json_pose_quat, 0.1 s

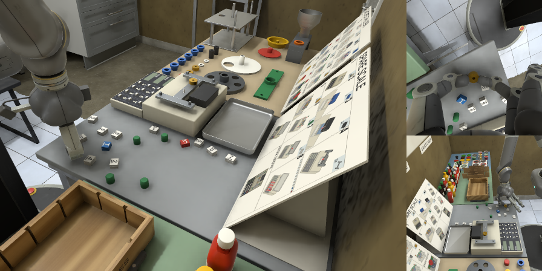R 352 107 18, -8 4 -100, -89 44 9, 16, tips 0 -22 158, 30 117 164, 0 17 161, -30 114 165. Camera 847 -178 470, -35 69 -63, 86 50 7
{"arm": {"position": [0.352, 0.107, 0.018], "rotation": [0.024, 0.528, -0.848, -0.039], "gripper": 0.016, "thumb": [0.000, -0.022, 0.158], "index": [0.030, 0.117, 0.164], "middle": [0.000, 0.017, 0.161], "ring": [-0.030, 0.114, 0.165]}}

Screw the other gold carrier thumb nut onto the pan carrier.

{"arm": {"position": [0.366, 0.129, 0.038], "rotation": [0.024, 0.543, -0.839, -0.038], "gripper": 0.002, "thumb": [0.000, -0.020, 0.157], "middle": [0.000, 0.014, 0.159], "ring": [-0.030, 0.110, 0.167]}}
